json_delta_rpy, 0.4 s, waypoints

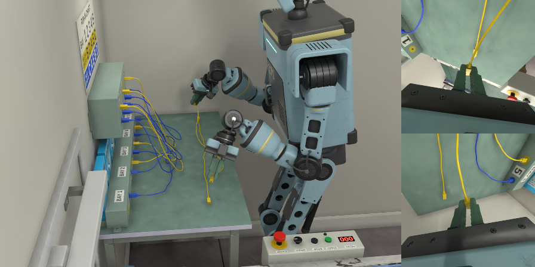R 369 -336 129, 46 -34 -82, 87 36 34, 11. L 348 240 93, 38 45 -81, -93 18 -33, 11. Base. Camera 489 1644 982, -6 -89 -46, -100 8 -2

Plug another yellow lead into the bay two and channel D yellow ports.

{"right": {"position": {"x": 38.5, "y": 82.3, "z": 75.6}, "rotation": {"roll": -1.6, "pitch": -4.4, "yaw": 21.2}, "grip": 0.00}, "left": {"position": {"x": 69.0, "y": -40.4, "z": 17.1}, "rotation": {"roll": 3.6, "pitch": 6.0, "yaw": -22.9}, "grip": 0.00}}
